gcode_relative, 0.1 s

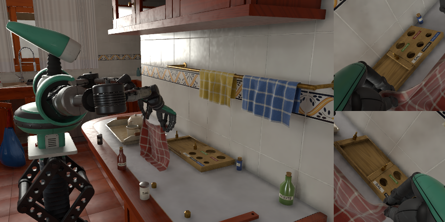R 452 -192 208, 0 9 -100, 94 33 3, 0, tips 13 50 123, 23 53 126, 3 54 127, -12 47 121, -28 49 109. L 452 24 215, 0 -9 -100, -94 35 -4, 0, tips 17 -45 125, 22 -56 127, 4 -45 125, -13 -47 121, -28 -49 109. Base. Camera -86 -1313 591, 43 87 -23, 90 -45 -1

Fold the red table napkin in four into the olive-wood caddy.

T1 G91 G1 X8.0 Y-0.2 Z-6.1 A-0.2 B0.8 C0.0 S0.0
T2 G91 G1 X7.1 Y-0.6 Z-5.7 A0.2 B0.7 C0.0 S0.0
